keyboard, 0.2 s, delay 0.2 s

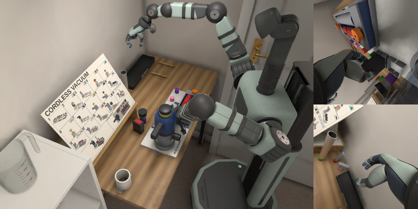R -114 772 1194, 1 100 1, -100 1 -2, 40, tips 12 13 104, 20 66 105, 5 65 105, -8 34 55. L 31 1018 934, -82 51 24, -40 -25 -88, 25, tips 12 -20 104, 19 -59 105, 5 -57 105, -9 -37 47. Base. Camera 1092, 0 71 70, 100 0 0

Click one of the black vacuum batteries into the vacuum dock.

R> x1 L> z3 thumb 0 5 1 index 0 -3 0 middle 0 -3 1
